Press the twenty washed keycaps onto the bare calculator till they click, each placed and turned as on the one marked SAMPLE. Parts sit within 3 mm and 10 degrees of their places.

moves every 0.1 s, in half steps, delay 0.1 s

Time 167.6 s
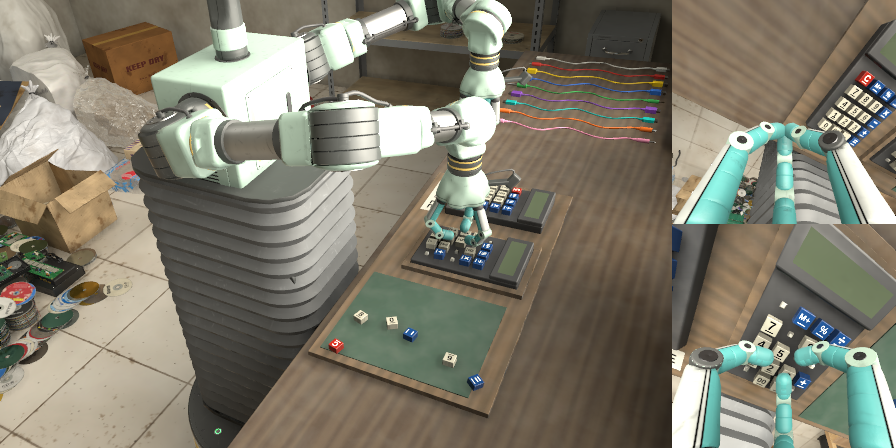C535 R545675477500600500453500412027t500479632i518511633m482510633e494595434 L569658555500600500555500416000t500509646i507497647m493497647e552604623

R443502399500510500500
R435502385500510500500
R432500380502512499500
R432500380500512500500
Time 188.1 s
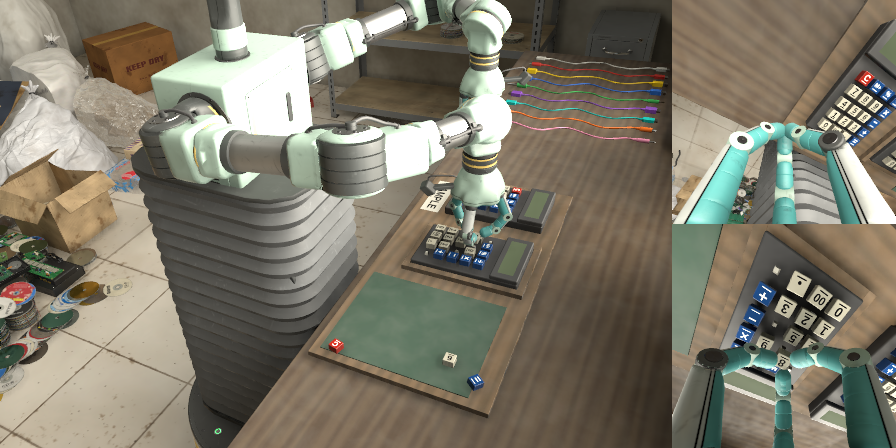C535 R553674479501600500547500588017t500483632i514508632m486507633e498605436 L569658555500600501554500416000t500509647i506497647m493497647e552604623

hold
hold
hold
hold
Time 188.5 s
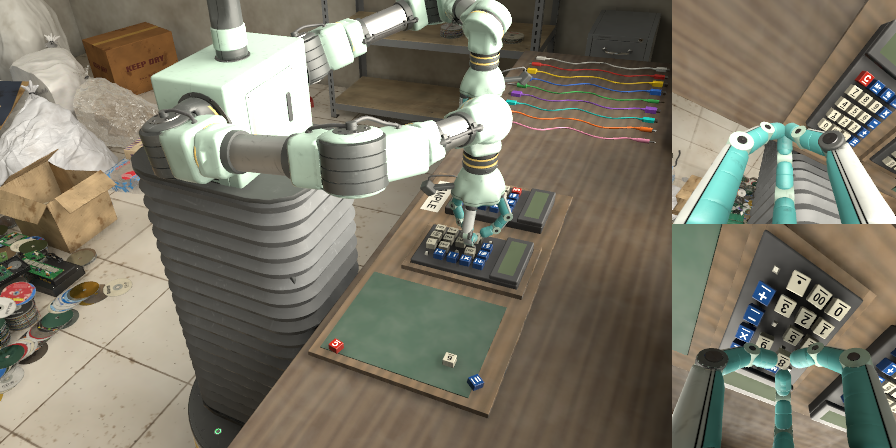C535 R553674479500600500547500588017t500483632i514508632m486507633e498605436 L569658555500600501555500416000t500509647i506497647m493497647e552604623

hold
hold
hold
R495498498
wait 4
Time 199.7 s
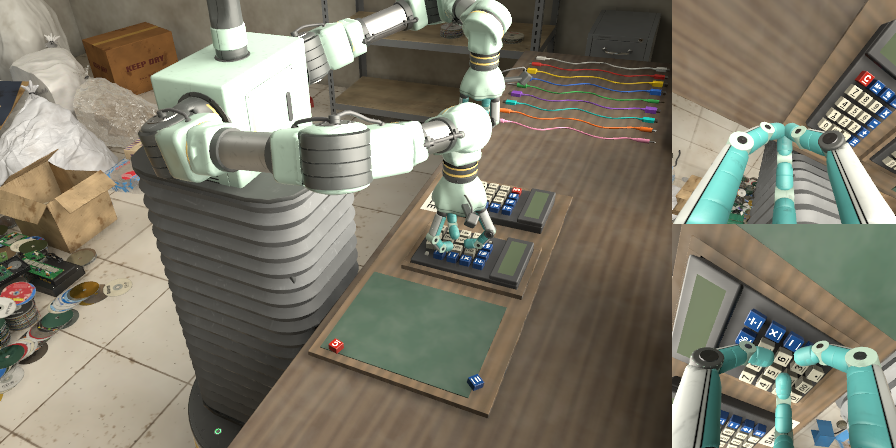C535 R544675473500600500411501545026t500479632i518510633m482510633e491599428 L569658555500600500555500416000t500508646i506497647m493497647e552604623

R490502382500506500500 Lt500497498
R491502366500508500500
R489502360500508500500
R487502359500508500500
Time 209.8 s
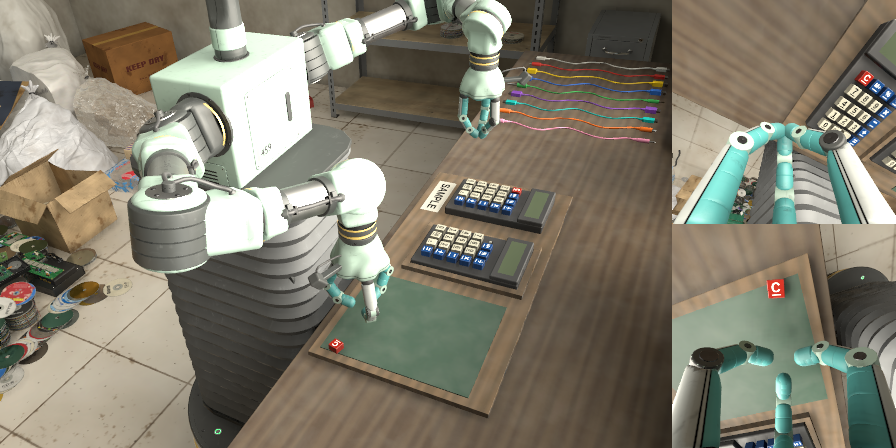C535 R494677431500600500473500596026t500479633i518510633m482510633e435602395 L569658555500600501555500416000t500509646i506497647m493497647e552604623

R438508433
R466506464500496500500
hold
hold
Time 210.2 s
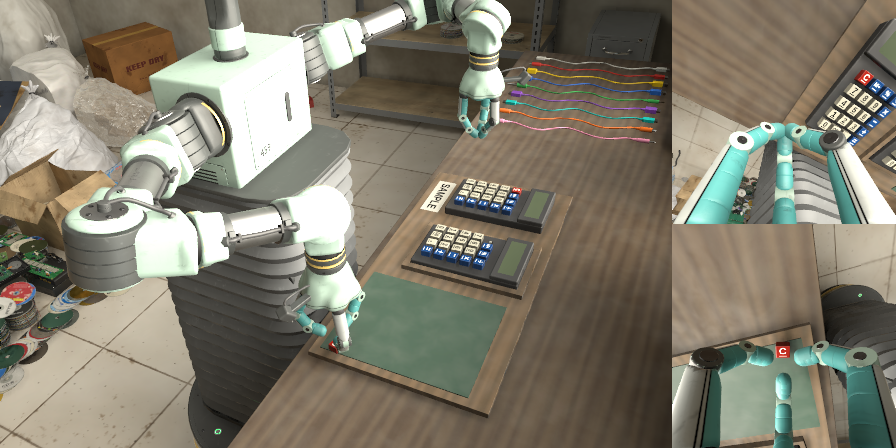C535 R487678423501600501470500595026t500479633i518510633m482510633e424604394 L569658555500600501555500416000t500509646i506497647m493497647e552604623

hold
hold
hold
hold
hold
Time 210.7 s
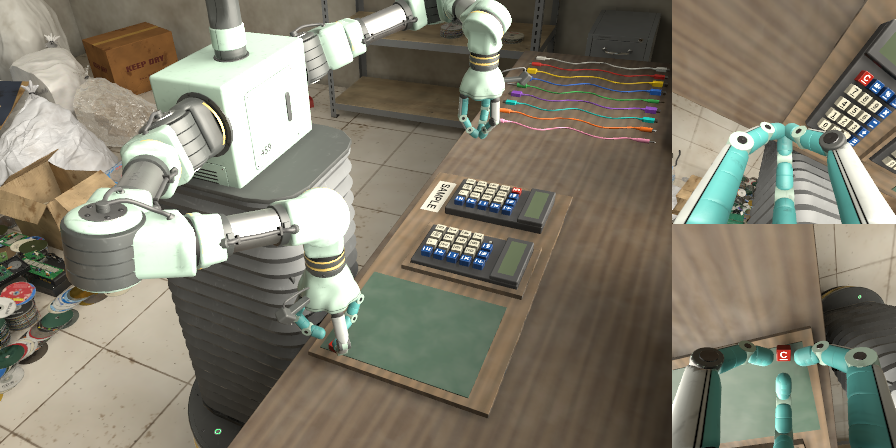C535 R487678423500600500470500595026t500479633i518510633m482510633e424604394 L569658555500600501555500416000t500509646i506497647m493497647e552604623

hold
R499498503
hold
hold
R499496503
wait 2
R498508501
R498518501498500501500
R498526501
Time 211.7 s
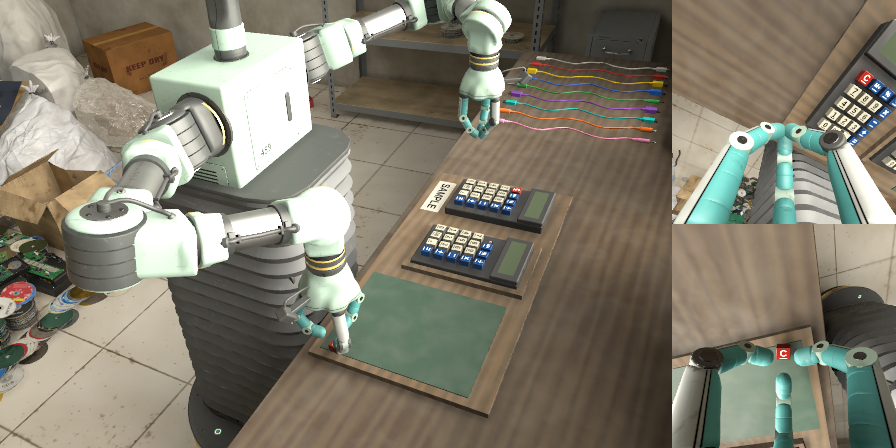C535 R487679423500600500470500595026t500479633i518510633m482510633e425605394 L569658555500600501555500416000t500509646i506497647m493497647e552604623

R498524501t500505500i496498500m504498500
Rt500506500i495497500
R498506501m504498500
Rt500505500i495497500m505498500
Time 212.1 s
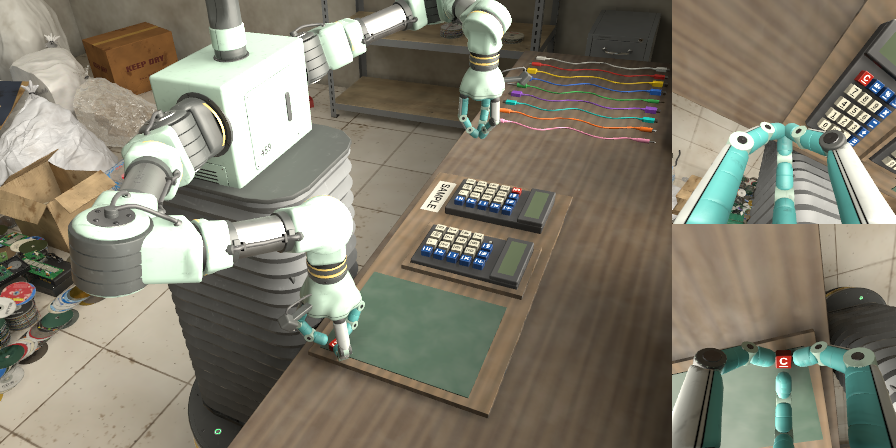C535 R487682423500600500470500595019t500483633i515509633m485509633e426606393 L569658555500600501555501416000t500509646i506497647m493497647e552604623

Rt500500499i499500500m504498500
Rm502499500
Rt500502497i496498497m503498497
hold
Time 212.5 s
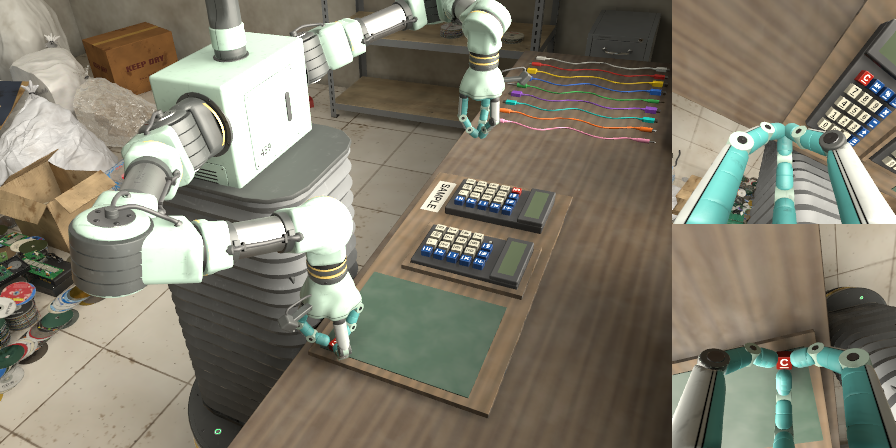C535 R487682423500600500470500595017t500483633i515509633m487508633e426606393 L569658555500600501555500416000t500509646i506497647m493497647e552604623

Ri496497497
R498488501
R500474504500498500500t500503499
R519456517500486500500
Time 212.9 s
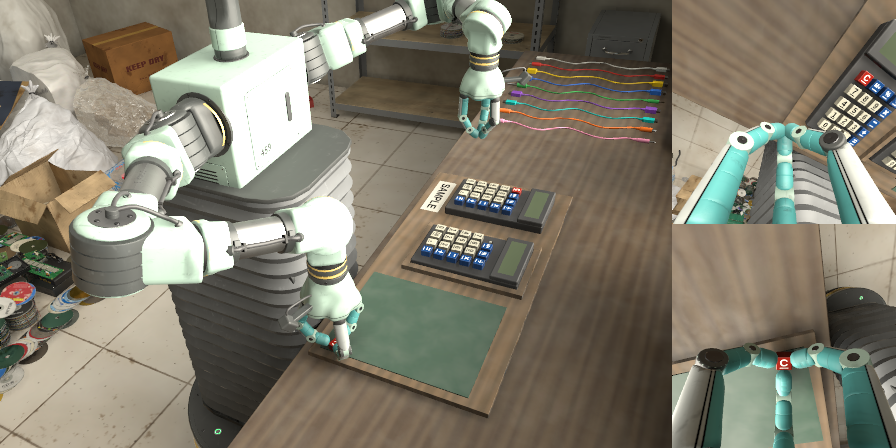C535 R487681423500600500469500595017t500483633i514509633m486508632e426606393 L569658555500600501555501416000t500509646i506497647m493497647e552604623

R541448533500470500500e557460512
R568454554500452500500e592456518
R589468570500438500500e620460528
R601482581500430500500t500503498i496496497
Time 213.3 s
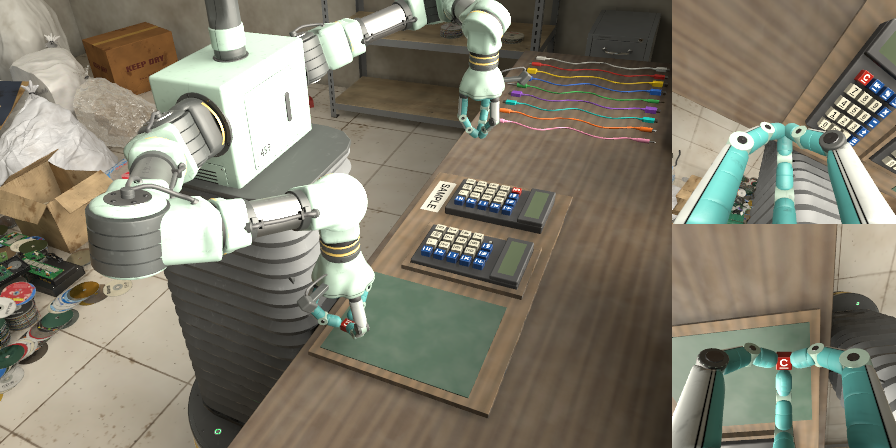C535 R496674430500600500449500586017t500483633i514509633m486508632e437599396 L569658555500600501555500416000t500509646i506497647m493497647e552604623

R605490584502426499500m503498498
R605492584502424499500
R603492585502424499500
R603494585500426500500
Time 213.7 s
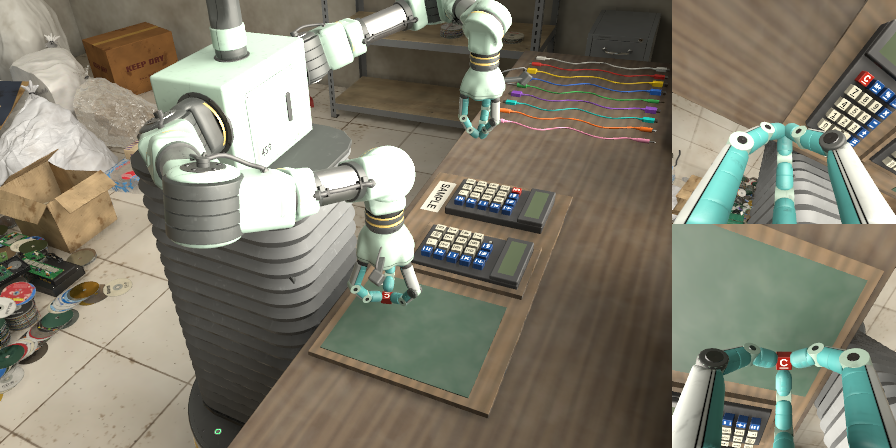C535 R516673445499600500416499554017t500483633i514508633m486508632e459596403 L569658555500600501555501416000t500509646i506497647m493497647e552604623

R604496587499426498500t500504498
R606498586502426499500
R605500584502424499500
R605502584502424499500m504497498
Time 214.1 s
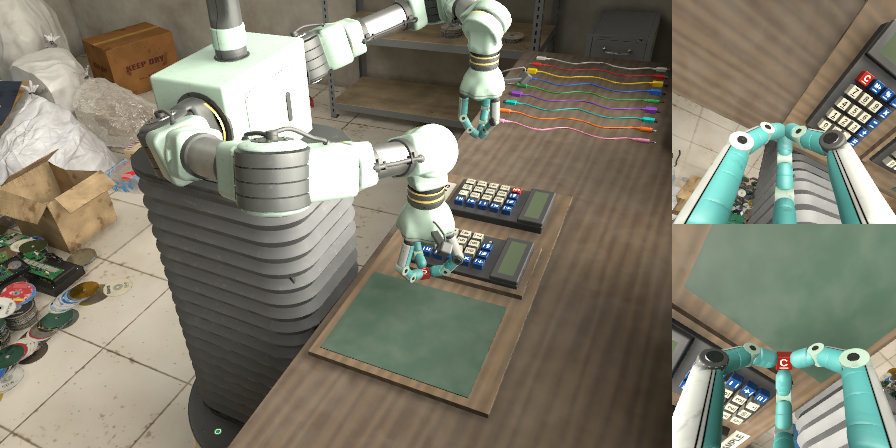C535 R531673457499600500402499520017t500483633i514508633m486508632e478595416 L569658555500600501555500416000t500509646i506497647m493497647e552604623

R604502582501424497500i495495497
R603504585501426497500
R602504583501426497500
R602500583499426498500
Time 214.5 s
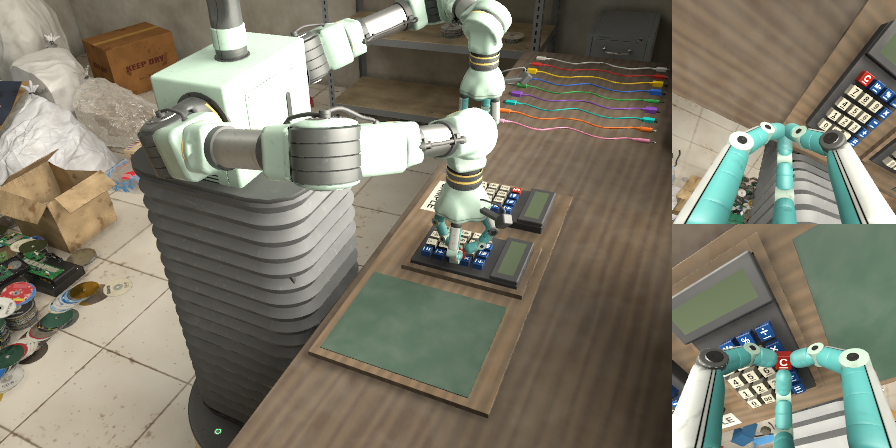C535 R549674471499600500402499478016t500483634i514508633m487507633e493597431 L569658555500600501555500416000t500509646i506497647m493497647e552604623

R598494579499428498500
R570496557500448500500
R538498532502470499500
hold
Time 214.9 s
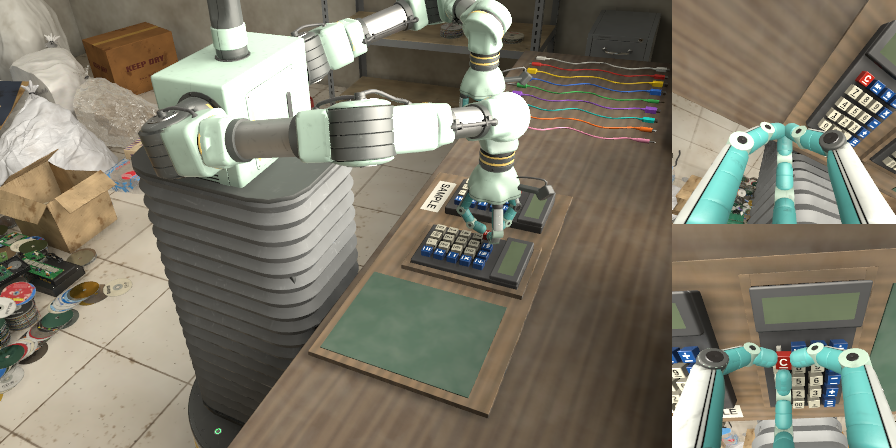C535 R562674482499600500415499448016t500483634i514508633m487507633e502599446 L569658555500600500555500416000t500509646i506497647m493497647e552604623

R500498500501496497500
hold
hold
hold
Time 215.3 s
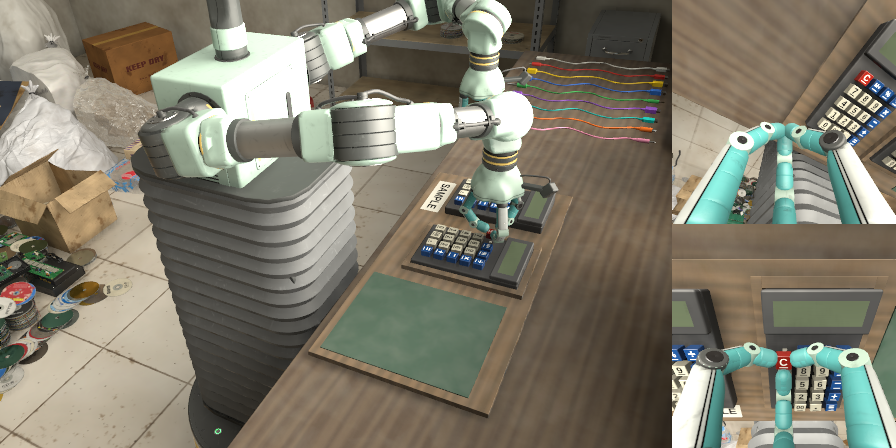C535 R562674481500600500415500447016t500483634i514508633m487507633e503599447 L569658555500600501554500416000t500509646i506497647m493497647e552604623

R496504497
R494510497500502500500
R494516497
R494516497t500503498i497496497m503498498
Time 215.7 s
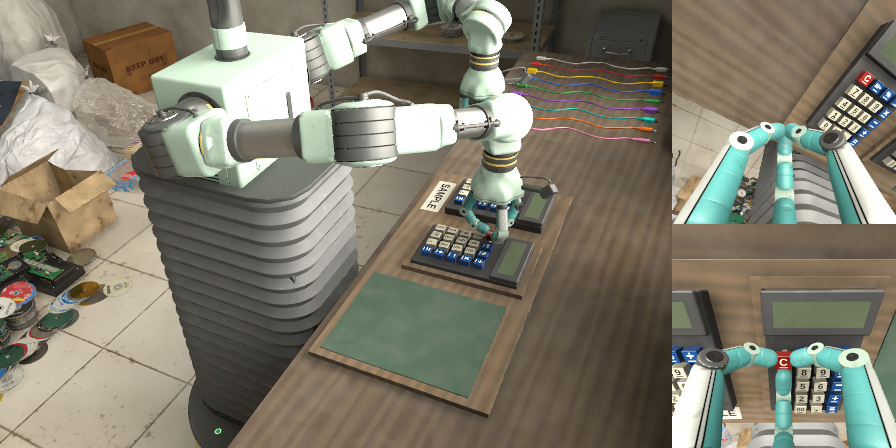C535 R562676481500600500415500448016t500483634i514508633m487507633e503600446 L569658555500600500555500416000t500509646i506497647m493497647e552604623

R496512497t500501499i499499499m501499499
Rt500499500i501500500m499500500
R497500499t500498500i502501500m498501500
Rt500496500i503502500m496502500
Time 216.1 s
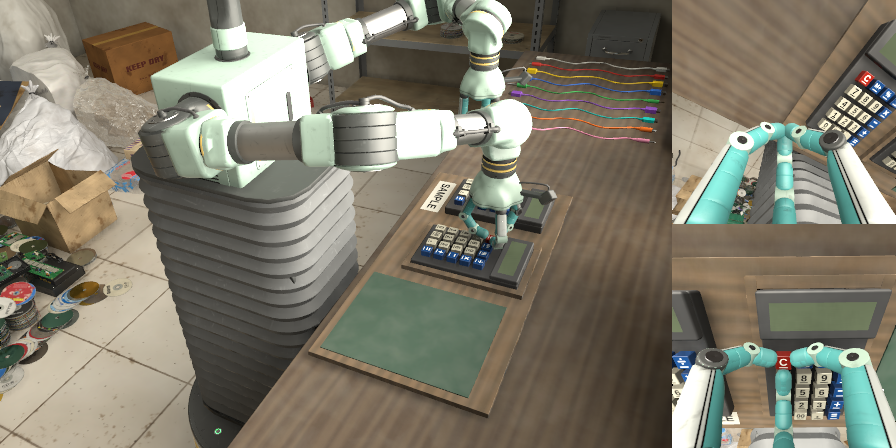C535 R562677481500600500415500448018t500482633i515508633m486507633e503601446 L569658555500600501555500416000t500509646i506497647m493497647e552604623

Rt500496500i504503500m496503500
hold
hold
hold
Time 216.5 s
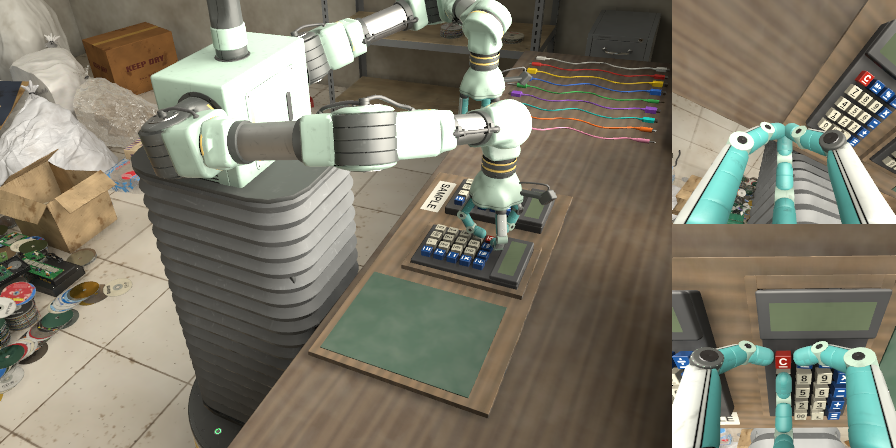C535 R562677481500600500415500448026t500479633i518511633m482510633e503601446 L569658555500600501555500416000t500509646i506497647m493497647e552604623

hold
hold
hold
hold
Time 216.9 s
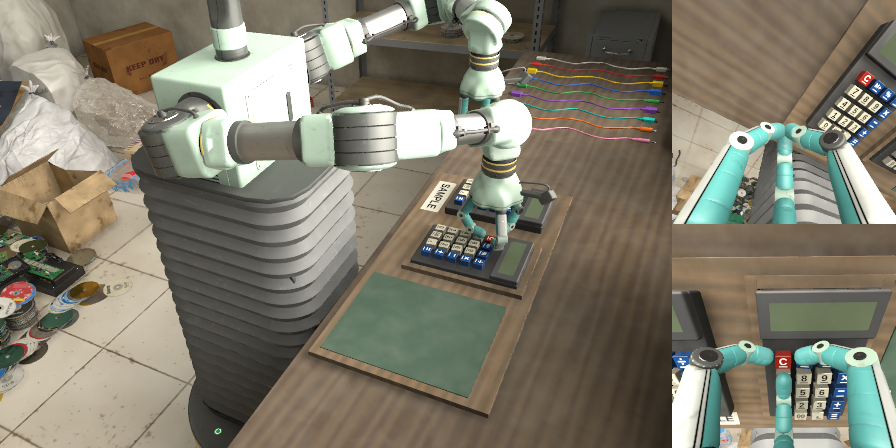C535 R562677481500600500415500448027t500478633i519511633m482510633e503601446 L569658555500600500555500416000t500509646i506497647m493497647e552604623

R495498498t500500499
Ri500500499
hold
hold
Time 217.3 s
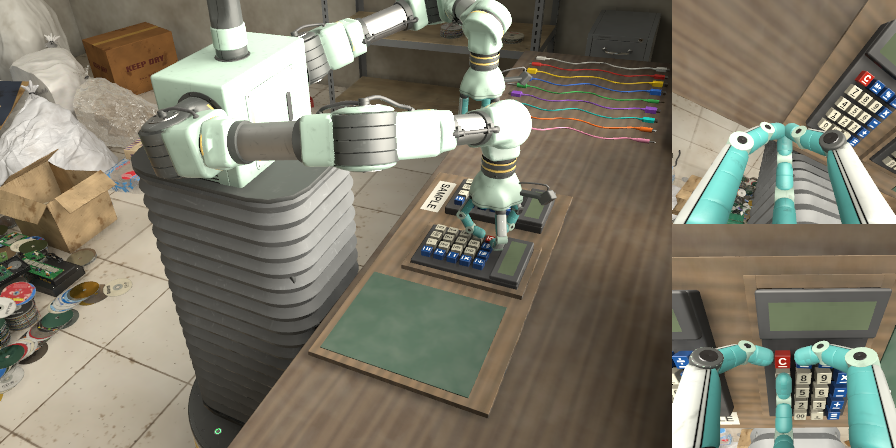C535 R562677481500600500415500448027t500479633i518511633m482510633e503601446 L569658555500600500555500416000t500509646i506497647m493497647e552604623

R497496499
hold
R497494499 L494496497
R497486499501502497500 L479488482
R494476497 L457480462
R475472479 L432468439
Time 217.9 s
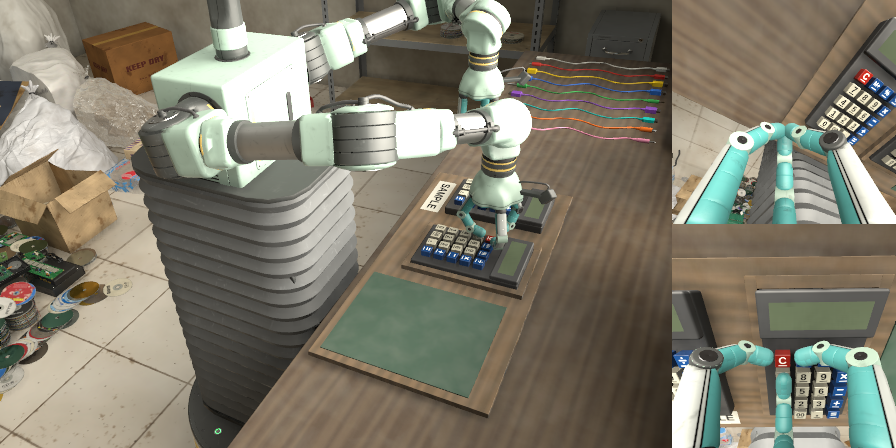C535 R562676481500600500414500448027t500479632i518511632m482510633e502600445 L567657553500600500555500416000t500509646i506497647m493497647e553603621

R453474460500500500500 L413460420
R427476433 L401456411
R406474415 L396454406
R393472404 L395454407
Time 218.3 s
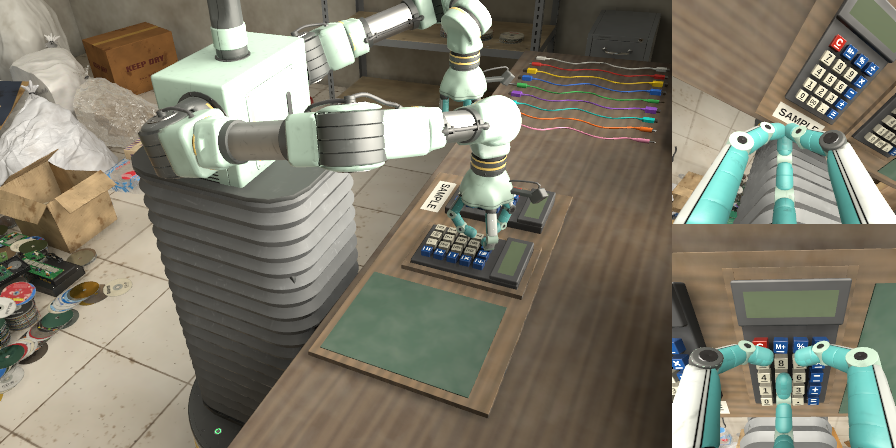C535 R551672470501600500414501448027t500479632i518511632m482510633e495596434 L551650538500600501555500416000t500509646i506497647m493497647e558599608

R389470401 L402456412498498501500
R389472401 L429468436
R389472401 L458484466
R389472401
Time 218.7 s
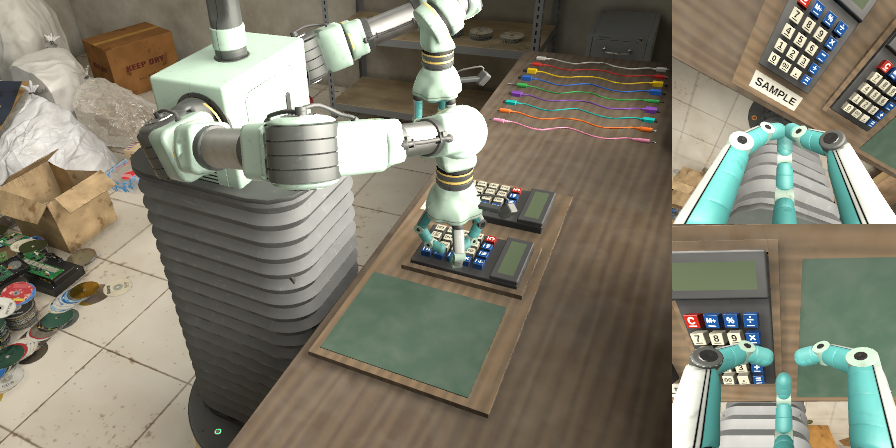C535 R533667454501600500414501448027t500479632i518511632m482510633e478591418 L540645528500600500555500417000t500509646i506497647m493497647e560595594

R389472401
R389472401
R387472402
R389472401e367488449
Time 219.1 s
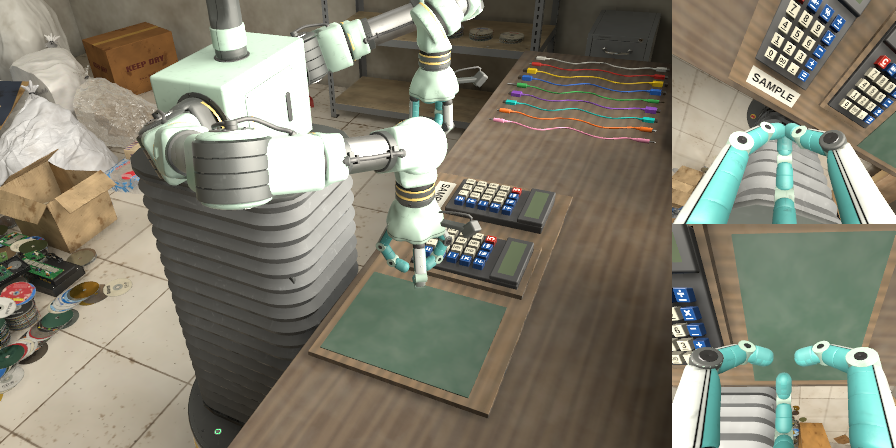C535 R515663437501600500414501448027t500479632i518511632m482510633e457589405 L540645528500600500555500417000t500509646i506497647m493497647e560596594

R389472401
R389472401
R395474407
R423480435
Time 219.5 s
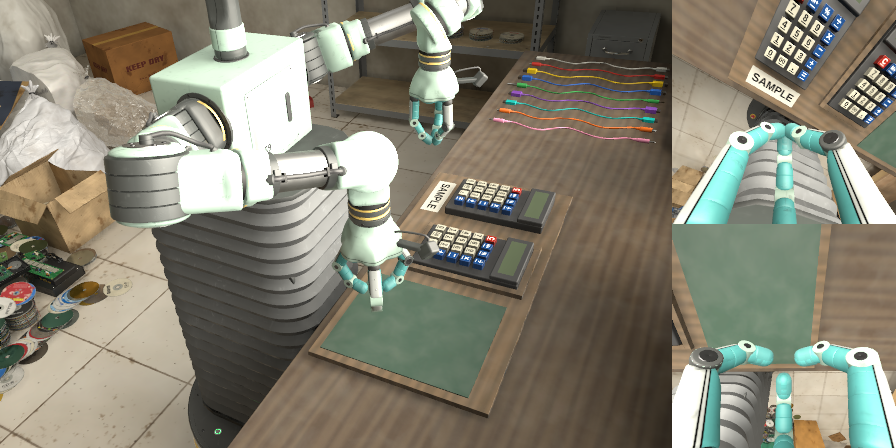C535 R500659423501600500414501448027t500479632i519511632m482510633e434588399 L540645527500600500555500417000t500509646i506497647m493497647e560596594

hold
R485494490
hold
hold
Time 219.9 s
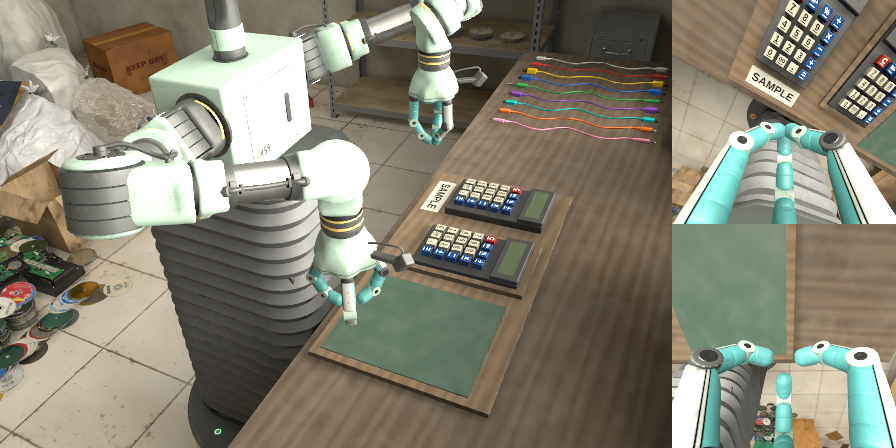C535 R495658418501600500414501448027t500479632i519511632m482510633e428589398 L540645527500600500555500417000t500509646i506497647m493497647e560596594

hold
hold
hold
L496498502
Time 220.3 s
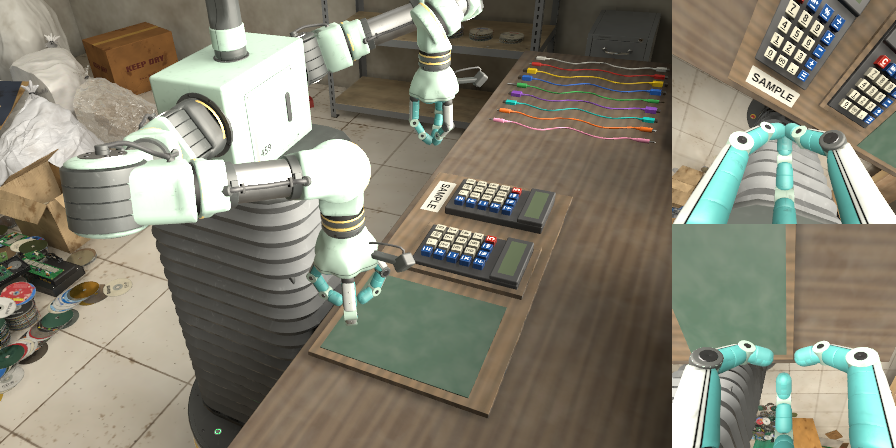C535 R495658418500600500414500448027t500479632i519511632m482510633e428589398 L540645528500600500555500417000t500509646i506497647m493497647e560596594

hold
L497498504
R499496503
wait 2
L498514480
L498530455500502500500
L499554423
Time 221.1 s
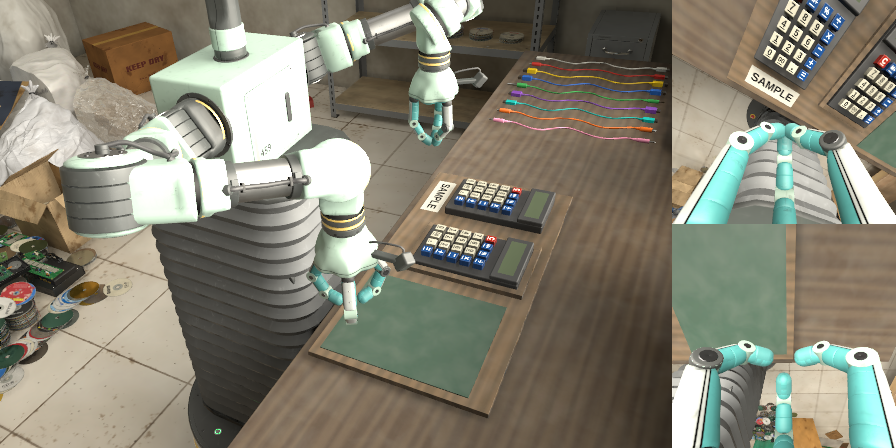C535 R495658419500600500414500448027t500479632i519511632m482510633e428589398 L539648524500600500555500416000t500509646i506497647m493497647e561597591

L499568402
L499578389
L497582386499500498500
L497582386
